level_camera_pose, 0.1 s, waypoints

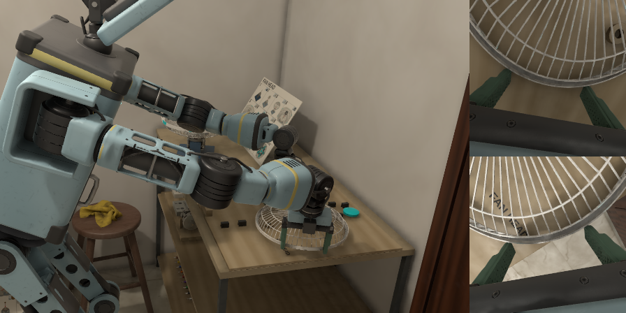R 238 709 1139, 0 99 14, 100 1 -9, 104. L 204 709 1411, 4 99 -12, -94 0 -33, 104. Base. Camera 754, 3 37 93, 100 -7 0
R560677535500599514600501491104 L551677603504599488406500467104 B500500500

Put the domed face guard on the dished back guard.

R560669536501599515600501491104 L551669602505599487406500466104
